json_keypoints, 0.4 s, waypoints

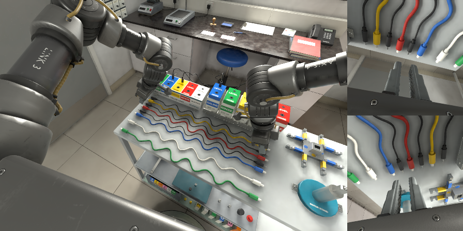R 476 -205 97, -9 -39 -92, 98 -21 0, 16. L 570 329 90, 5 41 -91, -99 13 0, 16. Base. Camera 122 24 614, 60 20 -78, 32 -95 0
{"right": {"points": [486.7, -157.6, 206.7, 458.8, -201.1, 96.9, 493.6, -208.6, 96.8]}, "left": {"points": [563.9, 279.7, 199.3, 552.2, 330.8, 89.9, 587.6, 326.2, 89.8]}, "base": [0.0, 0.0, 0.000]}

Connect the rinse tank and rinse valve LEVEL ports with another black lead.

{"right": {"points": [471.7, -154.4, 163.2, 443.0, -219.8, 65.2, 478.2, -225.4, 65.1]}, "left": {"points": [547.6, 267.4, 164.7, 542.6, 338.1, 66.2, 577.7, 331.5, 66.1]}, "base": [0.1, 0.0, 0.000]}
